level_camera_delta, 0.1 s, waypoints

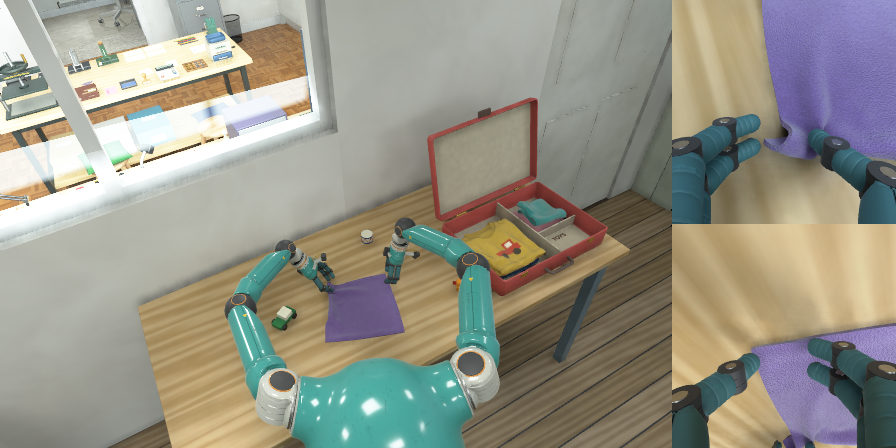R 81 1296 1139, -25 97 0, 5 1 -100, 40, tips 0 -29 145, 12 28 146, -12 28 146. L -138 1304 1122, 57 82 4, 6 1 -100, 40, tips 0 29 145, 12 -28 146, -12 -28 146. Base. Camera 1334, -6 67 74, 100 9 0

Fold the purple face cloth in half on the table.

R500500500500500502501t500500500i500500500 L500500500499499500501t500500500i500500500m500499500 B500500500
